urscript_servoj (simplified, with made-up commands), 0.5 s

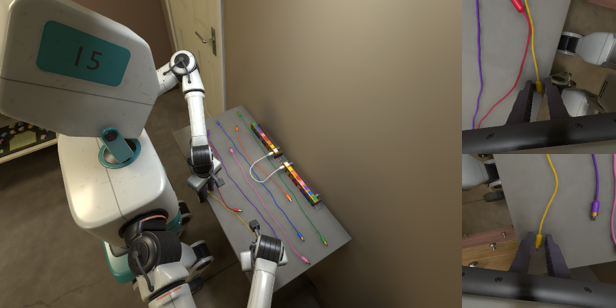R joints 119 93 -129 136 -99 84 -25, 284 -361 834, 0 0 -100, 93 -37 0, 24. L joints 107 1 -112 118 -83 63 42, 265 -25 834, 0 1 -100, -94 -35 0, 24. Torso joints 316. Base. Camera 140 -423 1693, 29 49 -82, 86 -51 0
right: servoj([2.0738, 1.6241, -2.2567, 2.3714, -1.7242, 1.4643, -0.4300])
right: rq_move(207)
left: servoj([1.8758, 0.0240, -1.9544, 2.0648, -1.4539, 1.1081, 0.7417])
left: rq_move(207)
set_torso([0.316])
set_base([0.000, 0.000, 0.0000])

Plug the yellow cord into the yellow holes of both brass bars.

right: servoj([2.0783, 1.6120, -2.2497, 2.3706, -1.7122, 1.4671, -0.4298])
right: rq_move(255)
left: servoj([1.8814, 0.0289, -1.9487, 2.0649, -1.4510, 1.1121, 0.7289])
left: rq_move(255)
set_base([0.000, 0.000, 0.0001])
